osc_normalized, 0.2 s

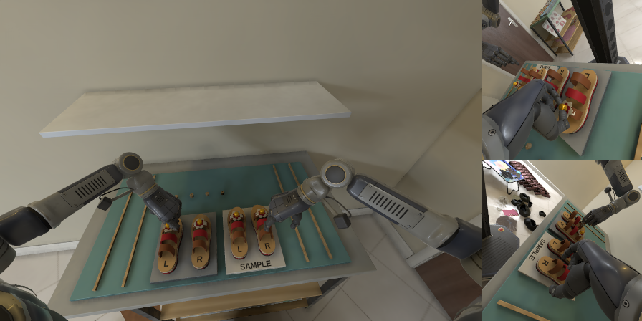R 400 -100 138, 0 0 -100, -17 99 0, 43, tips 15 7 125, 15 87 125, 7 43 74, -10 40 66, -22 39 59. L 414 255 87, 0 0 -100, 46 89 0, 3, tips 17 -34 106, 18 -60 108, 6 -43 65, -10 -41 58, -21 -40 52. Base. Camera 117 5 669, 73 4 -68, 5 -100 0

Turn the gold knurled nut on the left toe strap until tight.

[0.000, -0.003, 0.000, 0.000, 0.000, 0.000, 0.11, 0.000, 0.000, 0.000, 0.000, 0.000, 0.000, 0.000, 0.000, 0.000, 0.000, 0.000, 0.000, 0.000, 0.000, 0.000, -0.002, -0.009, 0.001, -0.005, 0.002, -0.335, 0.97, -0.004, 0.029, 0.012, -0.006, -0.033, 0.015, 0.000, 0.000, 0.010, 0.000, 0.001, 0.006, -0.001, 0.004, 0.012, 0.000, 0.000, 0.000]
